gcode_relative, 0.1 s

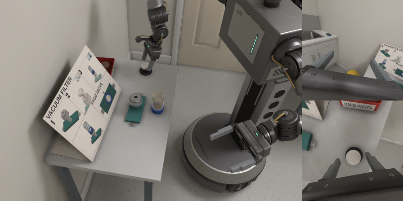R 473 -261 60, 31 1 -95, 0 -100 0, 77. L 486 475 364, 98 2 -19, 1 -100 -7, 110. Base. Camera 846 814 1133, -22 -60 -77, -94 33 2

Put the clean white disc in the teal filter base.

T1 G91 G1 X1.1 Y0.6 Z-2.8
